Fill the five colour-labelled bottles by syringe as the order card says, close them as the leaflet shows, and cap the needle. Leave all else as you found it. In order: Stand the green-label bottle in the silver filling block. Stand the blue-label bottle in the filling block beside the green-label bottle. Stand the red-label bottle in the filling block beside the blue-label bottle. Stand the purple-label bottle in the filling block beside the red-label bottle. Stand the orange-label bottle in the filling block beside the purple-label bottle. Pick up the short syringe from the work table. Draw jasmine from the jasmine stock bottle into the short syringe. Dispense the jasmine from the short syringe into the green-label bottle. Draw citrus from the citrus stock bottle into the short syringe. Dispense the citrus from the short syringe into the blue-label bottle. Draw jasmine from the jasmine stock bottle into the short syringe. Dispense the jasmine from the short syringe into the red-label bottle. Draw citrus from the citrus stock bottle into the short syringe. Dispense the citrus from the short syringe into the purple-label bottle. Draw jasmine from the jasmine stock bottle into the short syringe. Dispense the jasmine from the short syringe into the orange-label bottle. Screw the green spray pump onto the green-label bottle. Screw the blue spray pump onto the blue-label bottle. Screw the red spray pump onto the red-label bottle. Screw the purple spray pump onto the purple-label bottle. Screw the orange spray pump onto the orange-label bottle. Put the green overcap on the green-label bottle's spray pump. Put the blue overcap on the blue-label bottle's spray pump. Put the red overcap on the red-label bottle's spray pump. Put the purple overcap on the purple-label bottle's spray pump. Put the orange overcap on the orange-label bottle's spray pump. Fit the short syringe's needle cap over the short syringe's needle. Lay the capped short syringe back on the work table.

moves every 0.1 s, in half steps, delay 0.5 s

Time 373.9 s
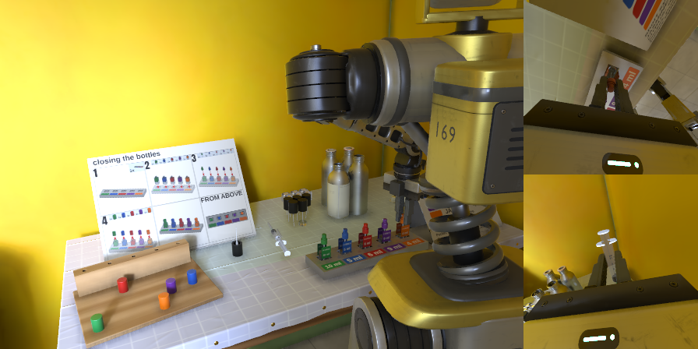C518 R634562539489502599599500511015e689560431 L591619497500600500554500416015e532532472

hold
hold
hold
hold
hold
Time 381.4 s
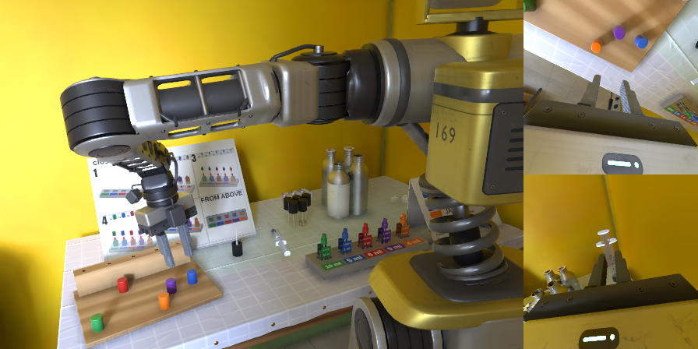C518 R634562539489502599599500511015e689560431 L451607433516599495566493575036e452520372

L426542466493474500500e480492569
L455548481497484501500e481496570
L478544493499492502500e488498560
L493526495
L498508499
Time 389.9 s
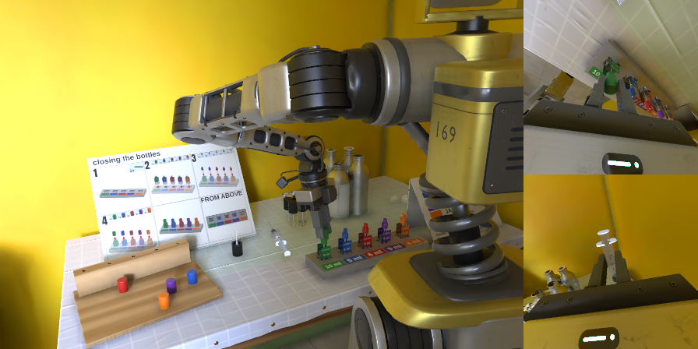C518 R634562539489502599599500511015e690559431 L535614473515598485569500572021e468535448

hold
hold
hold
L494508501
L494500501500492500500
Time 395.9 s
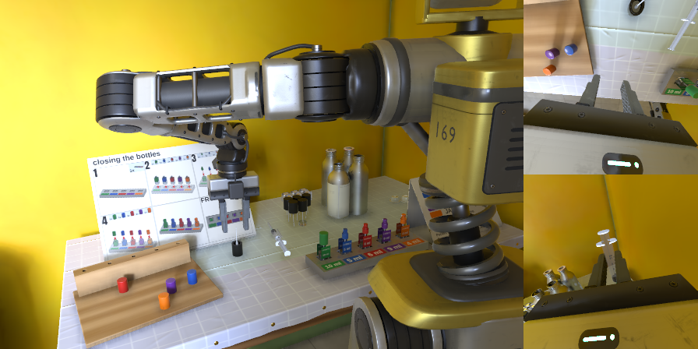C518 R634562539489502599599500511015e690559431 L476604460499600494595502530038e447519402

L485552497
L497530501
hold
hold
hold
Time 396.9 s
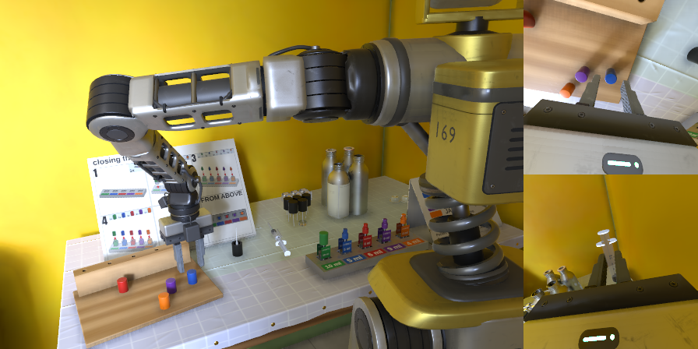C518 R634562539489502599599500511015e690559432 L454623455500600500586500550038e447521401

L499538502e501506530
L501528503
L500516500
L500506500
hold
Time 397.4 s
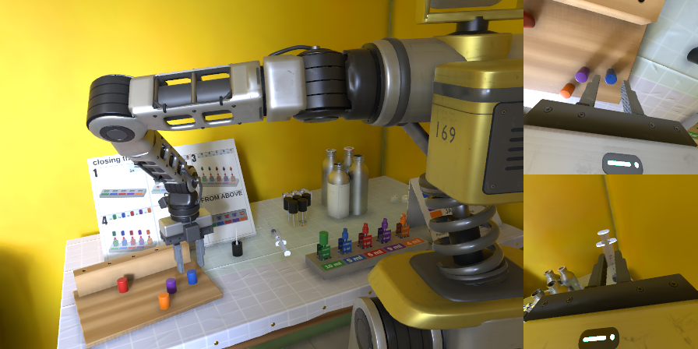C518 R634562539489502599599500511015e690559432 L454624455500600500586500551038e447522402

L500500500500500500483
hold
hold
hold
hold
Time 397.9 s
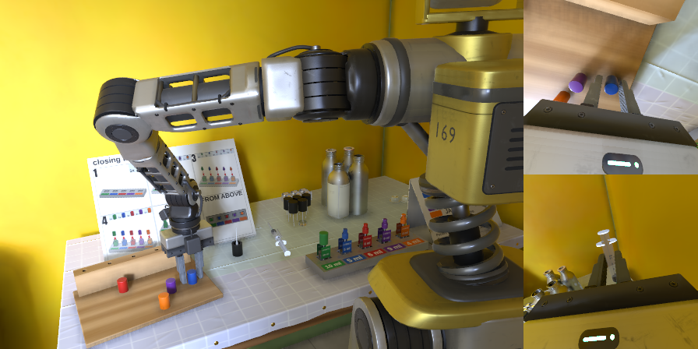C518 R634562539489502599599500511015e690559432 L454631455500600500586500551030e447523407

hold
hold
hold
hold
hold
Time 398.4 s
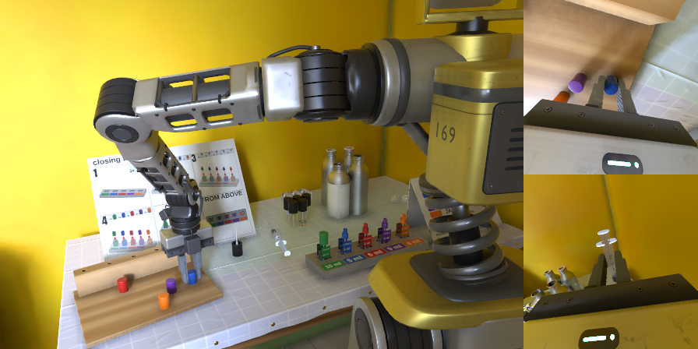C518 R634562539489502599599500511015e690559432 L454631455500600500586500551021e447523407

hold
hold
hold
hold
hold
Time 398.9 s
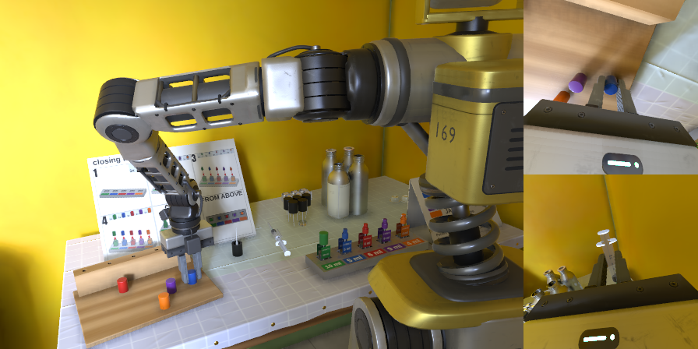C518 R634562539489502599599500511015e690559432 L454631455500600500586500551021e447523407

hold
hold
hold
hold
hold
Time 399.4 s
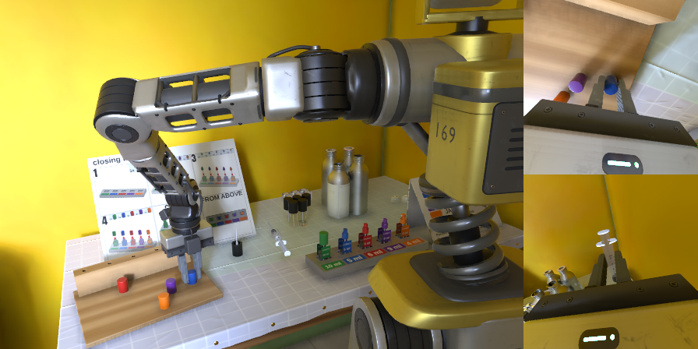C518 R634562539489502599599500511015e690559432 L454631455500600500586500551021e447523407

hold
hold
hold
hold
hold
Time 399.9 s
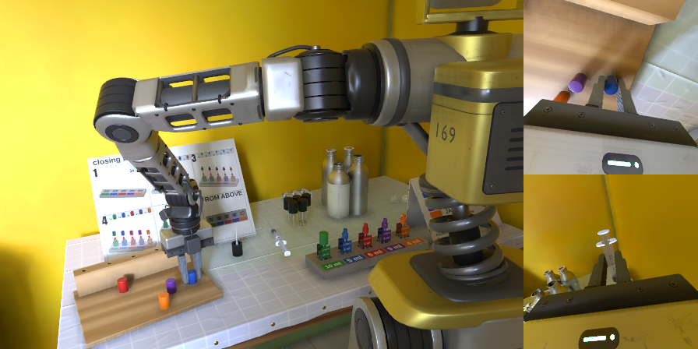C518 R634562539489502599599500511015e690559432 L454631455500600500586500551021e447523407

hold
L500474500
L500448500
L502432501
L507432505
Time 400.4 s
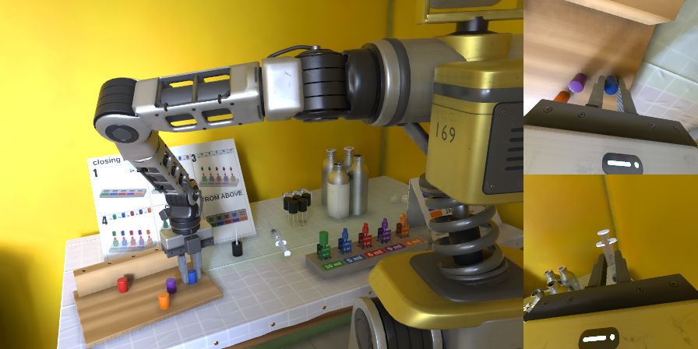C518 R634562539489502599599500511015e690559432 L454631455500600500586500551021e447523407

L525442520
L547456537
L569472555
L581486563
L585492568
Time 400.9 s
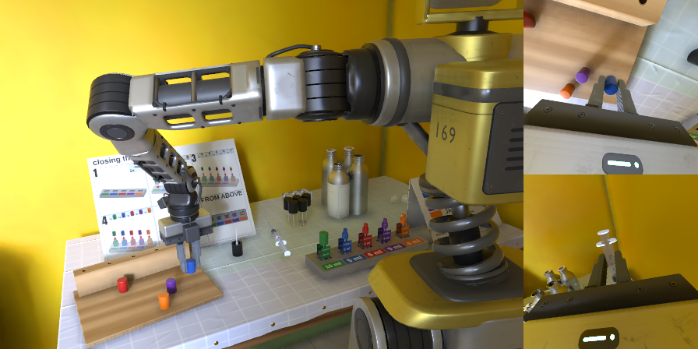C518 R634562539489502599599500511015e690559432 L454621456500600500586500551021e447521400

L587492564e515504585
L591492555e520502584
L596490544e525502580
L602490528
L605490516
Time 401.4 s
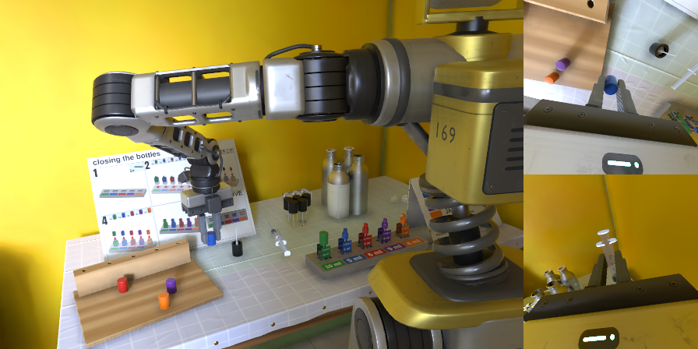C518 R634562539489502599599500511015e690559432 L470611468500600500586500551021e448521412

L606492505
L608492499
L608492494
L607492493
L607492493e560508568
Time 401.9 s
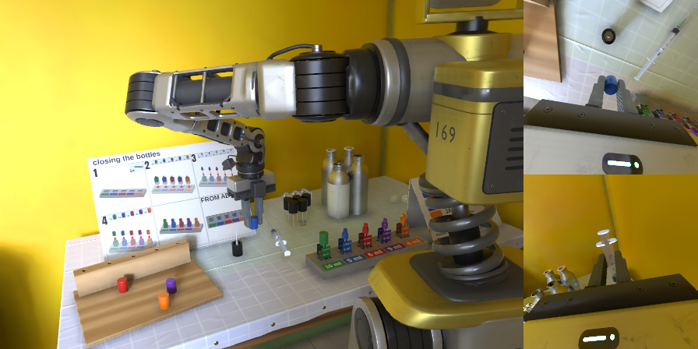C518 R634562539489502599599500511015e690559432 L497608480500600500586500551021e455522433

L605490495e566504567
L602490497
L590494496
L557510498
L524526500
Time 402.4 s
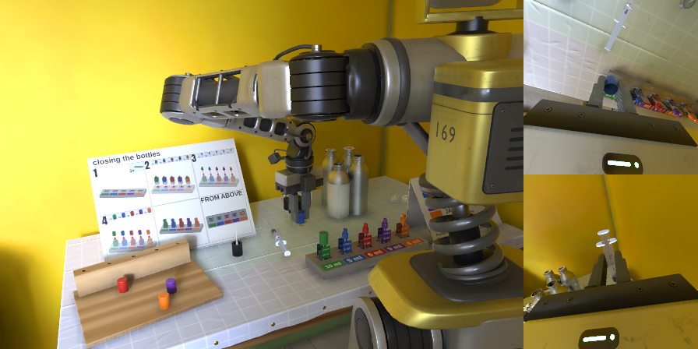C518 R634562539489502599599500511015e690559432 L523606480500600500586500551021e464525447

L506522502
hold
hold
hold
hold
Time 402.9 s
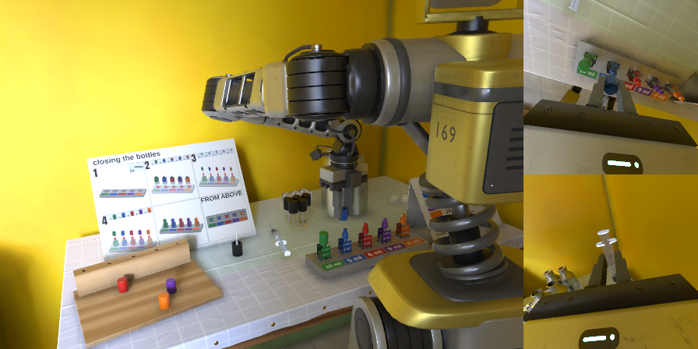C518 R634562539489502599599500511015e690559431 L548606479500600500586500551021e482529462

hold
L500512500
L500522500
L501526498
L501524498500508500500
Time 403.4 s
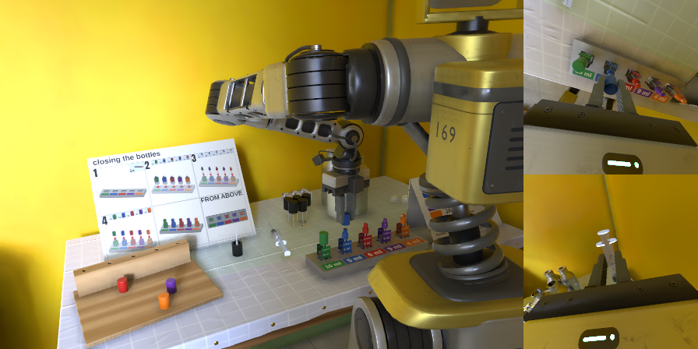C518 R634562539489502599599500511015e690559432 L548608479500600500586500551021e482530462

L500520500500544500500
L500516500500582500500
L500512500500600500500
L500508500500602500500
L500504500500602500500
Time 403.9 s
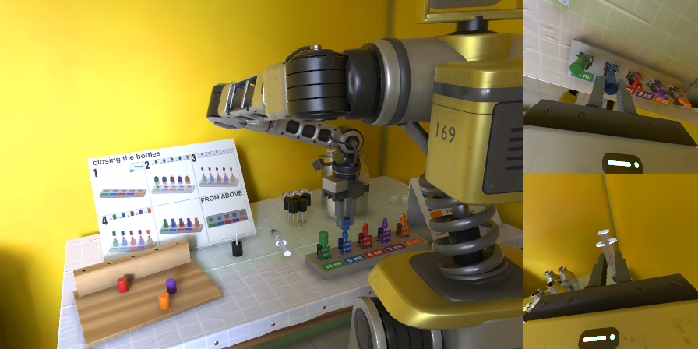C518 R634562539489502599599500511015e690559431 L548612479500600500586500551021e483532462

L500504500500604500500e510480510
L500502500500604500500
L500502500500596500500
L500502500500560500500
L500502500500522500500
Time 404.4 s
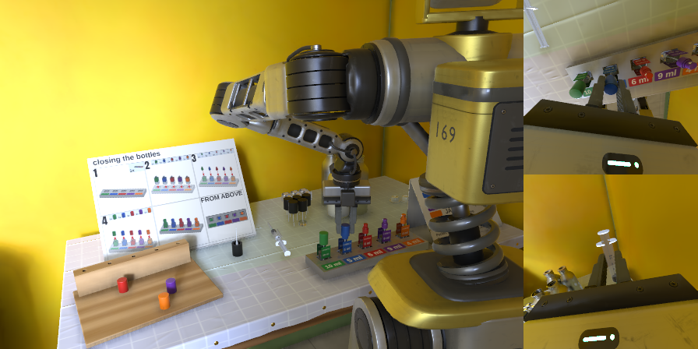C518 R634562539489502599599500511015e690559431 L548616479500600500599500483021e485530463

hold
hold
hold
L500506500
L500512500
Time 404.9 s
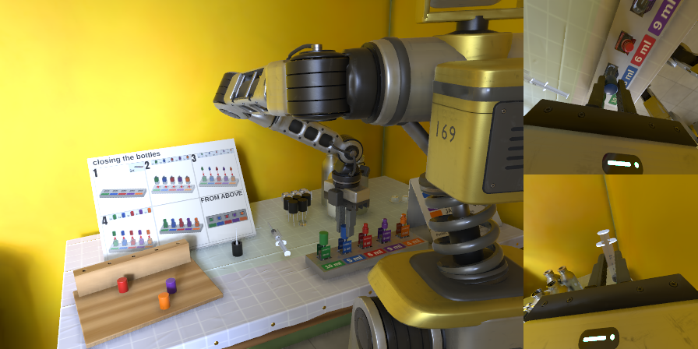C518 R634562539489502599599500511015e689559431 L548617479500600500552500414021e487526465

L500516500
L498518499
L498520499
hold
hold
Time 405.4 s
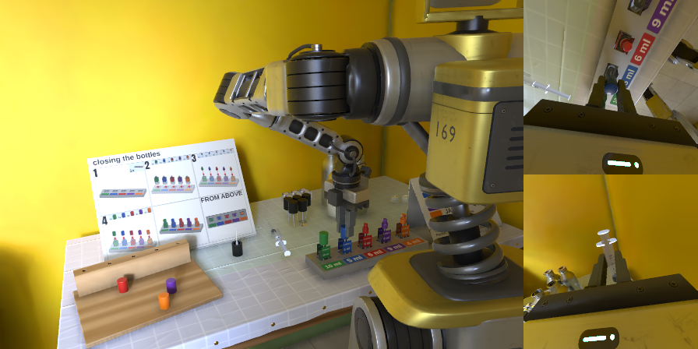C518 R634562539489502599599500511015e689559431 L548617479500600500551500414021e487526465

L498508499
L498500499500500500511
L498500499
hold
hold
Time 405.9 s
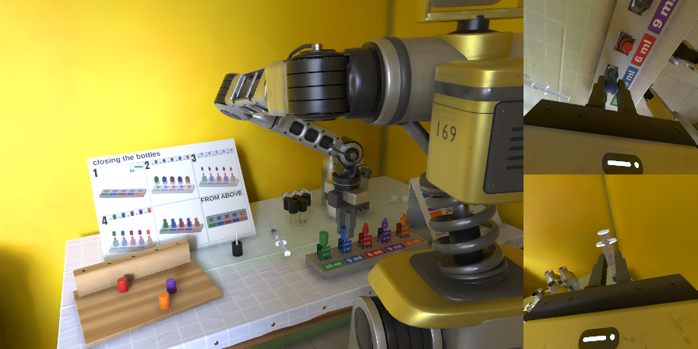C518 R634562539489502599599500511015e689559431 L548618479500600500551500414021e487527465

L500494500
L500472500
L496446499500496500500
L485424497500484500500
L468418493499470502500
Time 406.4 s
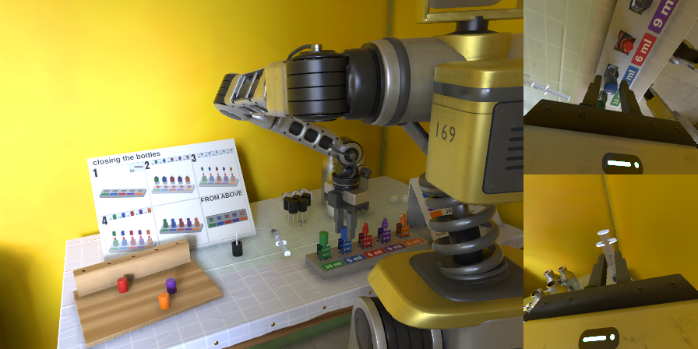C518 R634562539489502599599500511015e690559431 L548618479500600500551500414032e487527465

L439444487500460500500
L410476480500456500500e424478438
L395496477500456500500e415484425
L393504475498458499503
L393506475497458501500
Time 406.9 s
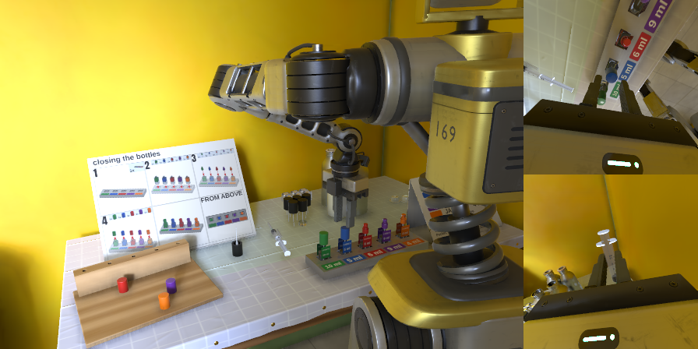C518 R634562539489502599599500511015e689559431 L547607478500600500556500417032e483521464

L393506475499456502500
L395504477500456500500
L395504477500458500500
L394504478499458502500
L392506477499458502500
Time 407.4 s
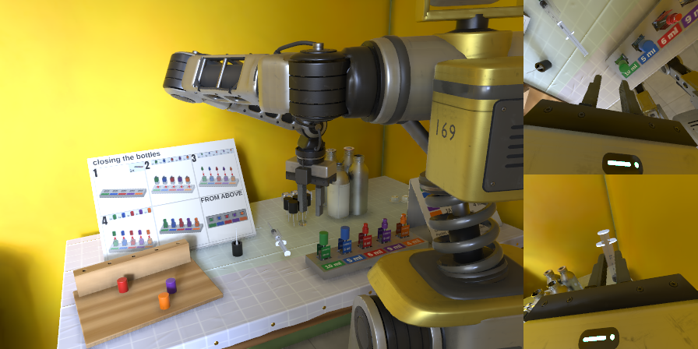C518 R634562539489502599599500511015e689559431 L523600473501600500584500445035e463515447

L393504475500458500500
L395504477500458500500
L394504478501458503500
L395506477499456502500
L395504477500456500500e501510445
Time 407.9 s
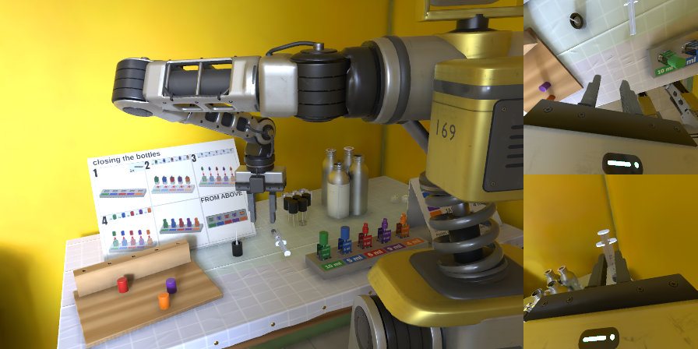C518 R634562539488502599599500512015e689559431 L494601467500600500599500483035e449516419

L394504478500458500503e506510456
L393504475499458502500e505506467
L393504475499458502500e506504477
L394504478500458500500
L394506478500456500500
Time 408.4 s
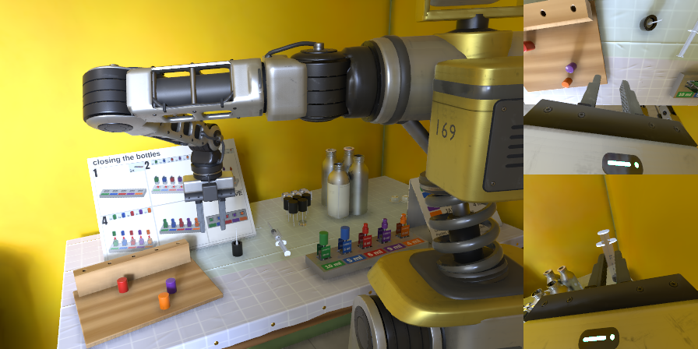C518 R634562539489502599599500511015e689559431 L465602460500600500597500524035e447518397

L397512478499456502500
L405524479501456503500
L432554485501460503500
L461580493500468500500
L484578499500482500500
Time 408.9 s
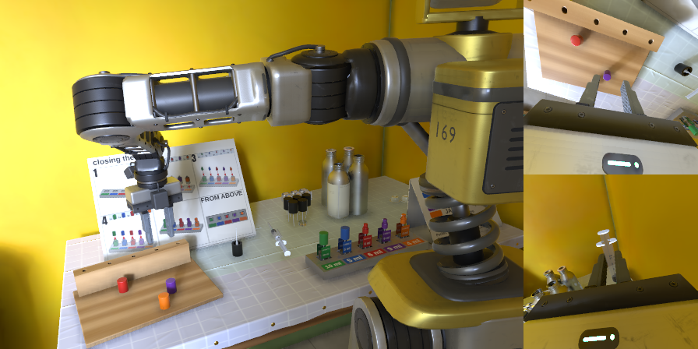C518 R634562539489502599599500511015e690559432 L433603453501600500577499563038e447519389

L496560499e504518537
L501534498
hold
hold
hold
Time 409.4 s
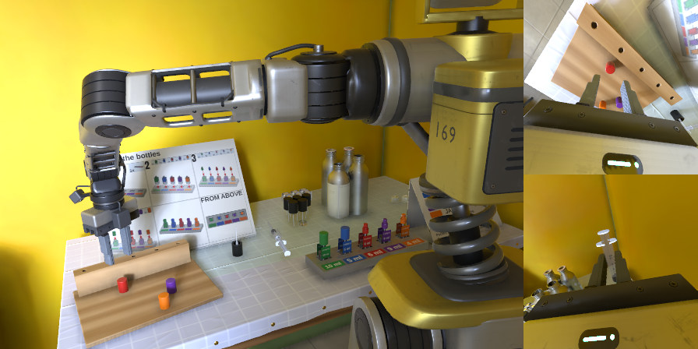C518 R634562539489502599599500511015e690559431 L415615449501600500552500586038e447519399

hold
hold
hold
hold
L500518500
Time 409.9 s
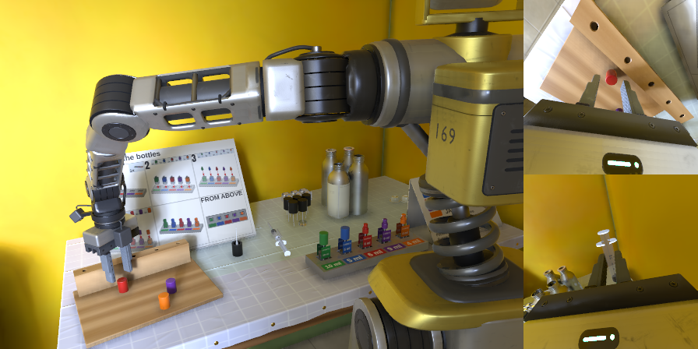C518 R634562539489502599599500511015e690559432 L414623449500600500549500587038e447522404

L502536501500500500492
L502540501
L502530501
L500516500
hold
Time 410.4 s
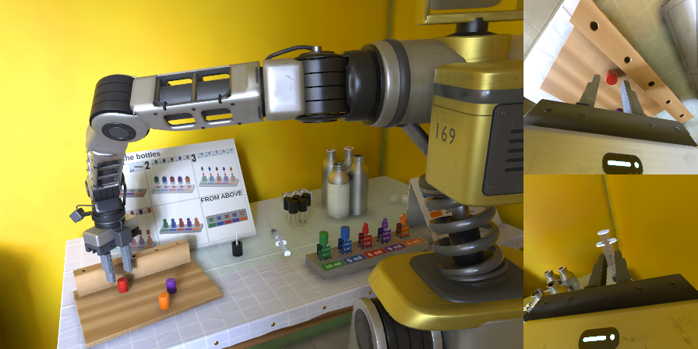C518 R634562539489502599599500511015e690559432 L415623449500600500549500587038e447522404

hold
L500500500500500500483
hold
hold
hold
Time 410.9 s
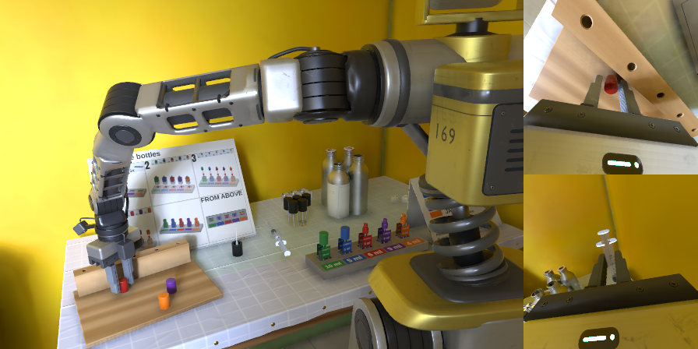C518 R634562539489502599599500511015e690559432 L415631449500600500549500587030e448525410

hold
hold
hold
hold
hold
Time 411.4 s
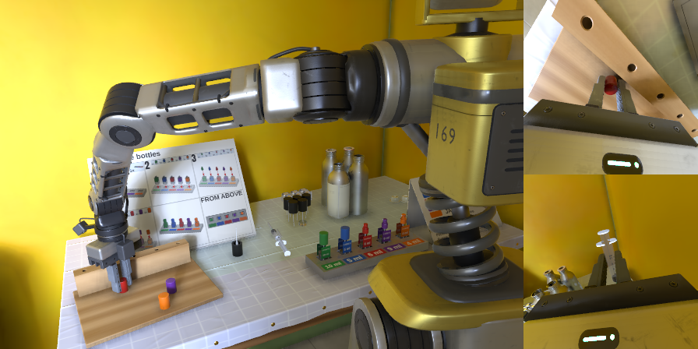C518 R634562539489502599599500511015e690559432 L415631449500600500549500587021e448525410

hold
hold
hold
hold
hold
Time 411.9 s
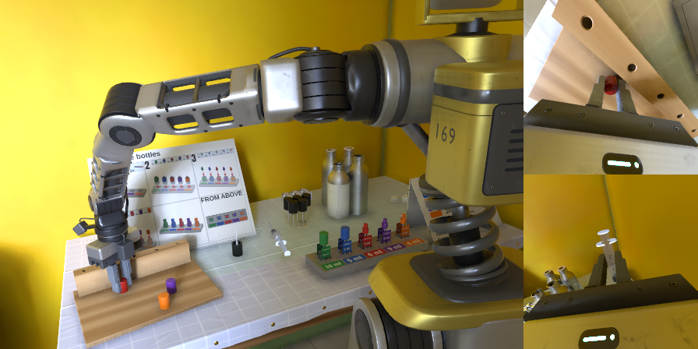C518 R634562539489502599599500511015e690559432 L415631449500600500549500587021e448525410

hold
hold
hold
hold
hold
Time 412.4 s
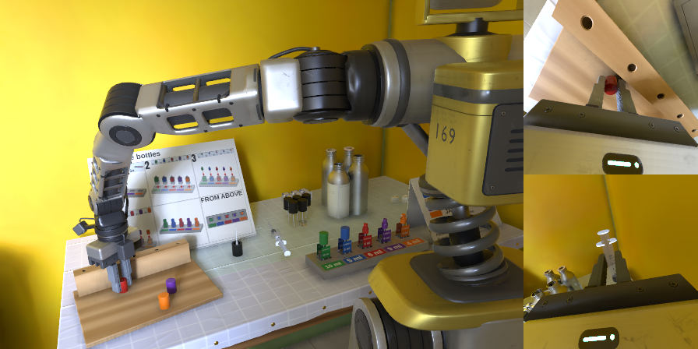C518 R634562539489502599599500511015e690559432 L415631449500600500549500587021e448525410

hold
hold
hold
hold
hold
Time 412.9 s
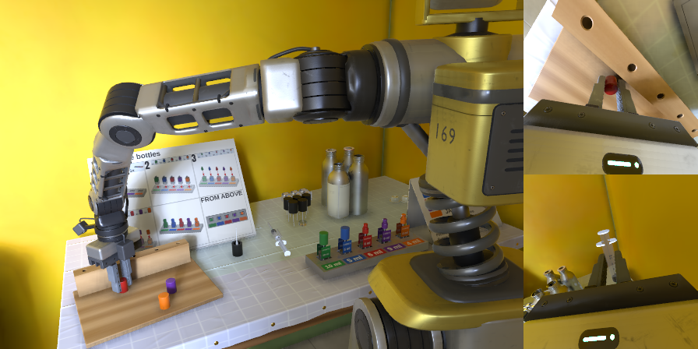C518 R634562539489502599599500511015e690559432 L415631449500600500549500587021e448525410

hold
hold
hold
hold
hold
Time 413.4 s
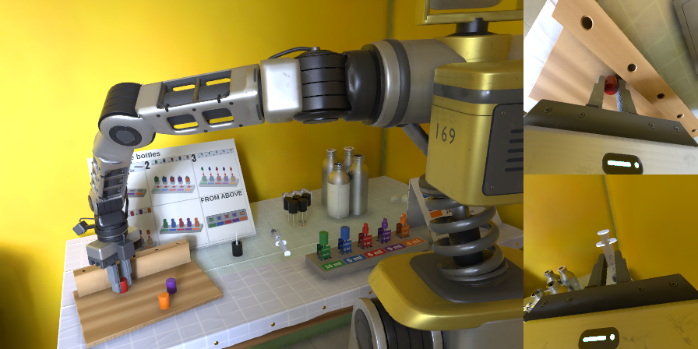C518 R634562539489502599599500511015e690559432 L415631449500600500549500587021e448525410

hold
hold
hold
hold
hold
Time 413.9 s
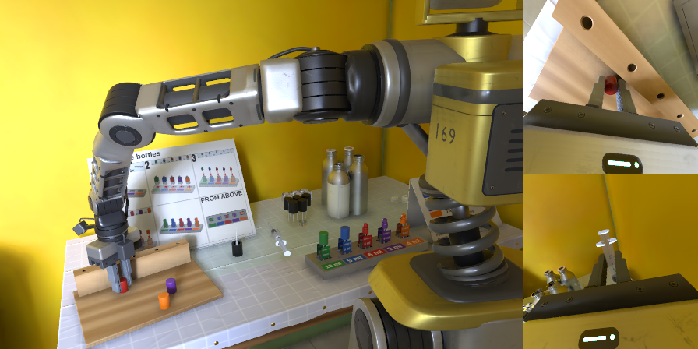C518 R634562539489502599599500511015e690559432 L415631449500600500549500587021e448525410

hold
hold
hold
hold
L500476500
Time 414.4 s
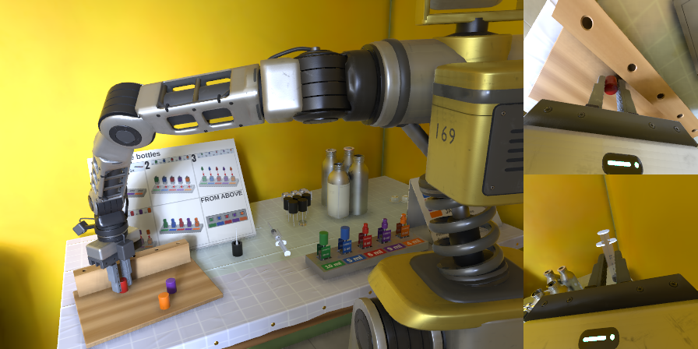C518 R634562539489502599599500511015e690559432 L415631449500600500549500587021e448525410

L500448500
L503432499
L507430500
L529438508
L553448515
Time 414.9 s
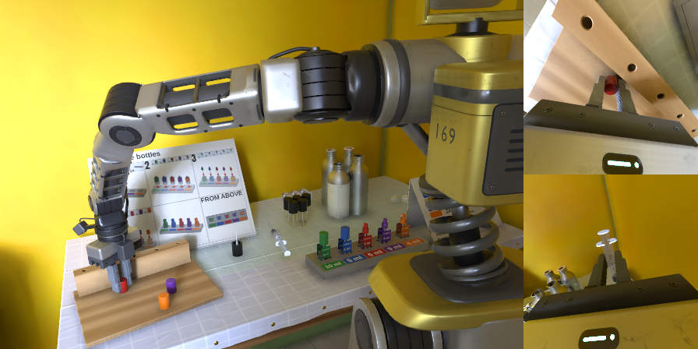C518 R634562539489502599599500511015e690559432 L415631449500600500549500587021e448525410

L579462520
L596472522
L602476524
L602478524
L601478526
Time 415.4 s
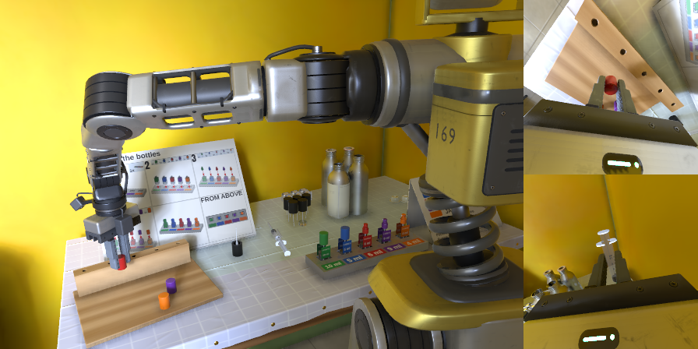C518 R634562539489502599599500511015e690559432 L419613450500600500549500587021e447519395

L601478526
L602478524
L604480525
L604482525
L602484524
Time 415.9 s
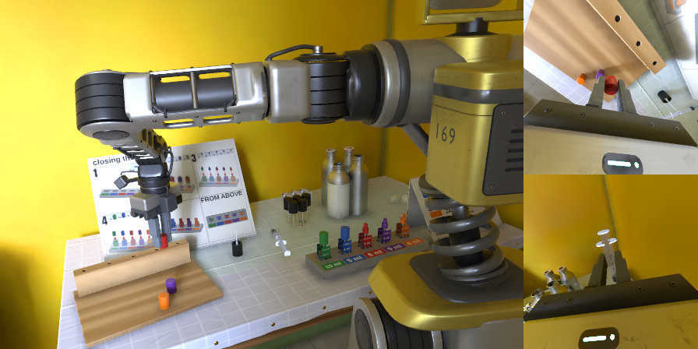C518 R634562539489502599599500511015e690559432 L442606456500600500549500587021e447519391

L602488524e503498567
L603490527e509500579
L603492527e515498588
L604494525e521502590
L604494525
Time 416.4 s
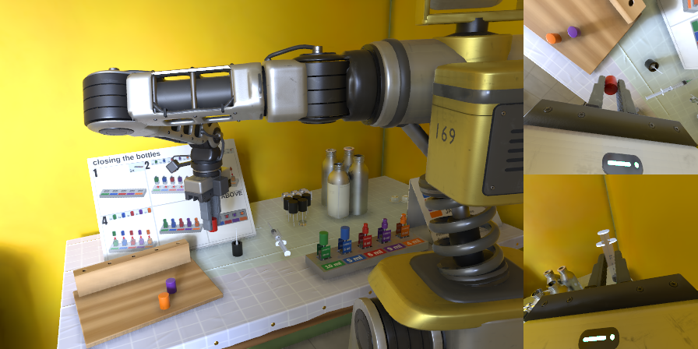C518 R634562539489502599599500511015e690559432 L471600463500600500549500587021e447519400

L604494525
L604494525
L604494525
L604494525e564502590
L604494525
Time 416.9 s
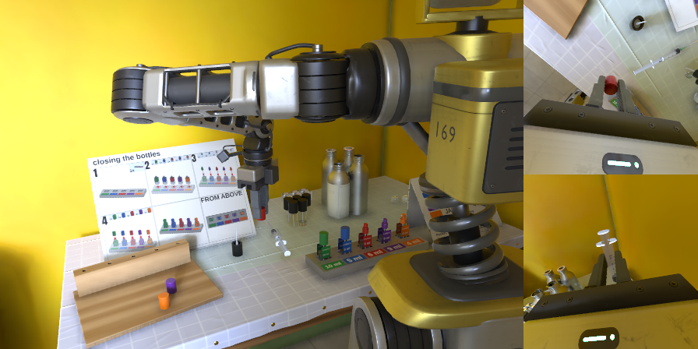C518 R634562539489502599599500511015e689559431 L499598470500600500550500587021e450519422

L604494525
L604494525
L604496525
L598504523
L575532518
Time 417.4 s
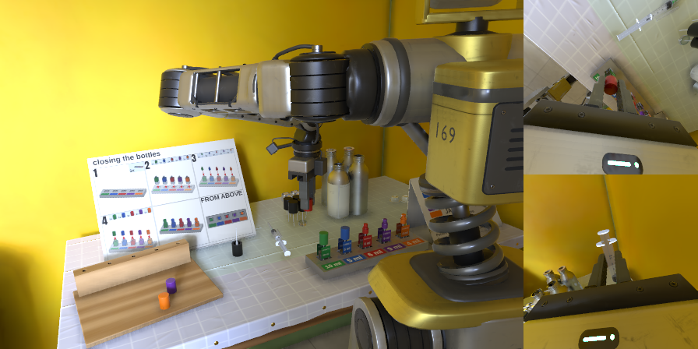C518 R634562539489502599599500511015e690560432 L527596477500600500549500587021e464521448

L548560511
L524562507
L509546504
L500524500
L498508499
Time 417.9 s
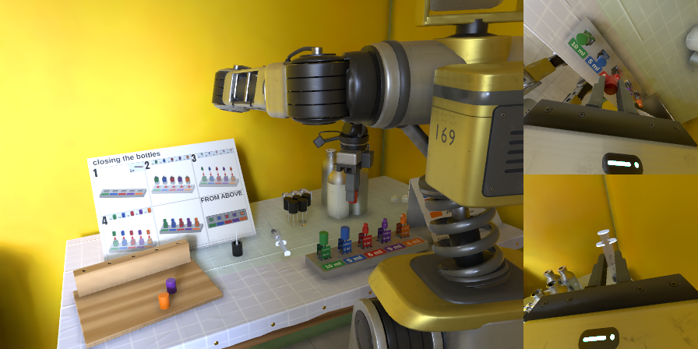C518 R634562539489502599599500511015e690560432 L556595483500600500549500587021e488524466

hold
hold
hold
hold
L499512502
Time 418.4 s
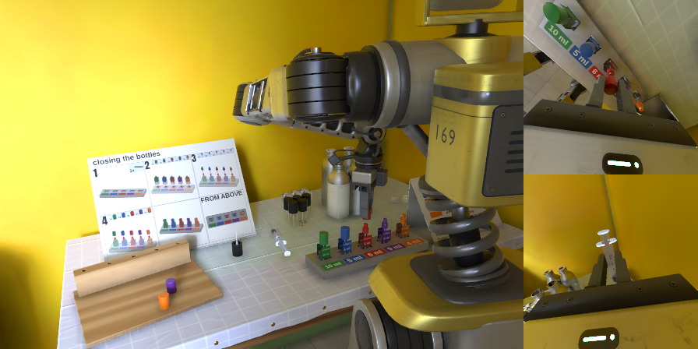C518 R634562539489502599599500511015e690560432 L563608485500600500549500587021e496532468

L499522502
L500526500
L500526500500508500500
L500522500500544500500
L500514500500582500500
